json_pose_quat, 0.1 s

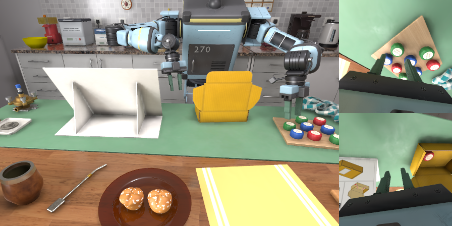R 459 -192 127, 36 14 -92, -35 94 1, 30. L 614 278 81, 16 11 -98, -52 85 1, 53. Base. Camera 1360 -161 442, -89 -6 -44, -7 100 0
{"right": {"position": [0.459, -0.192, 0.127], "rotation": [0.194, -0.172, 0.965, 0.039], "gripper": 0.030}, "left": {"position": [0.614, 0.278, 0.081], "rotation": [0.094, -0.269, 0.958, 0.033], "gripper": 0.053}, "base": [0.000, 0.000, 0.000]}

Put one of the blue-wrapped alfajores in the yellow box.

{"left": {"position": [0.654, 0.285, 0.077], "rotation": [0.101, -0.298, 0.948, 0.034]}, "base": [0.000, 0.000, 0.001]}
